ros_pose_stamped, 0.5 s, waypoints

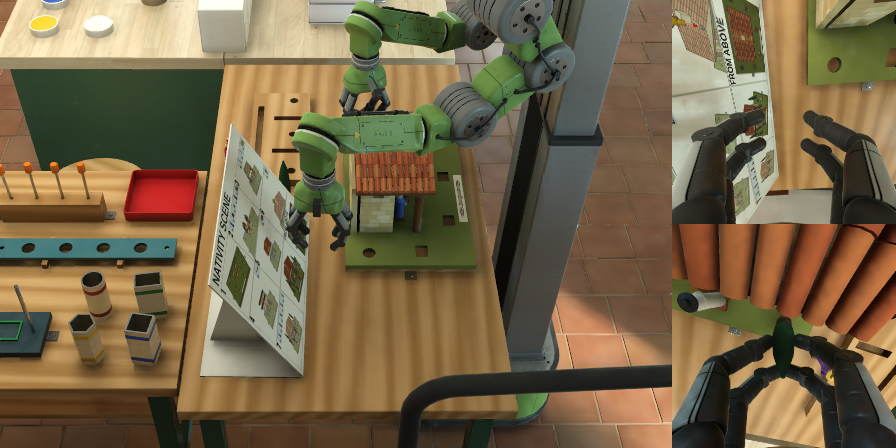R 313 -63 103, 0 0 -100, 94 34 0, 19, tips 18 -18 146, 18 17 146, -18 5 142, -18 -7 143. L 408 355 143, 0 -1 -100, -100 9 0, 42, tips 19 29 147, 18 -29 146, -18 -29 146, -18 28 146. Base. Camera 390 1537 1383, -1 -70 -71, -100 0 1
right_pose: {position: {x: 0.3130, y: -0.0626, z: 0.1028}, orientation: {x: 0.573, y: 0.819, z: 0.001, w: 0.002}}
right_gripper: {position: 0.0190}
right_thumb: {thumb_x: 0.0182, thumb_y: -0.0177, thumb_z: 0.1461}
right_index: {index_x: 0.0184, index_y: 0.0173, index_z: 0.1459}
right_middle: {middle_x: -0.0184, middle_y: 0.0055, middle_z: 0.1421}
right_ring: {ring_x: -0.0184, ring_y: -0.0065, ring_z: 0.1425}
left_pose: {position: {x: 0.4080, y: 0.3545, z: 0.1426}, orientation: {x: 0.673, y: -0.739, z: 0.001, w: 0.003}}
left_gripper: {position: 0.0420}
left_thumb: {thumb_x: 0.0185, thumb_y: 0.0287, thumb_z: 0.1470}
left_index: {index_x: 0.0184, index_y: -0.0293, index_z: 0.1464}
left_middle: {middle_x: -0.0184, middle_y: -0.0290, middle_z: 0.1463}
left_ring: {ring_x: -0.0184, ring_y: 0.0285, ring_z: 0.1462}
base: {forward: 0.0000, left: 0.0000, turn_left: 0.000}

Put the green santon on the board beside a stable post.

right_pose: {position: {x: 0.3133, y: -0.0629, z: 0.0891}, orientation: {x: 0.573, y: 0.819, z: 0.001, w: 0.002}}
right_gripper: {position: 0.0043}
right_thumb: {thumb_x: 0.0182, thumb_y: -0.0030, thumb_z: 0.1403}
right_index: {index_x: 0.0184, index_y: -0.0026, index_z: 0.1380}
right_middle: {middle_x: -0.0184, middle_y: -0.0009, middle_z: 0.1383}
right_ring: {ring_x: -0.0184, ring_y: 0.0003, ring_z: 0.1396}
left_gripper: {position: 0.0419}
left_thumb: {thumb_x: 0.0185, thumb_y: 0.0295, thumb_z: 0.1470}
left_index: {index_x: 0.0184, index_y: -0.0294, index_z: 0.1463}
left_middle: {middle_x: -0.0184, middle_y: -0.0291, middle_z: 0.1463}
left_ring: {ring_x: -0.0184, ring_y: 0.0283, ring_z: 0.1463}
base: {forward: 0.0001, left: 0.0000, turn_left: 0.000}
